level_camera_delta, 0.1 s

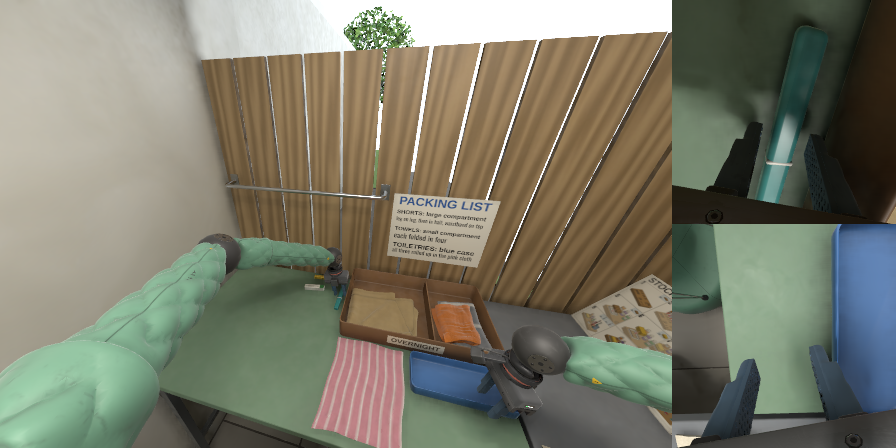R 369 634 288, -18 98 2, 7 0 100, 42. L 17 795 814, 17 98 -5, 95 -17 -26, 36. Base. Camera 822, 0 46 89, 100 0 0

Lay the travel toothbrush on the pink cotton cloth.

R500500500 L500506500500500500500 B500500500
